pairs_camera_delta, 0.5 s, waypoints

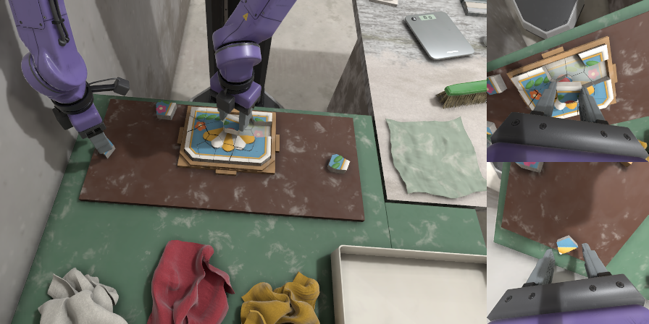R -319 -56 730, -4 47 88, 54 76 -38, 54. L -21 -100 762, -5 47 88, 84 50 -22, 44. Camera 704, 5 -47 -88

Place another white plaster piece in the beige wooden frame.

R: position x=+0 y=+0 z=+0 | L: position x=-10 y=-38 z=+21 rotation rx=+0.9 ry=-8.7 rz=-16.4 grip=-9
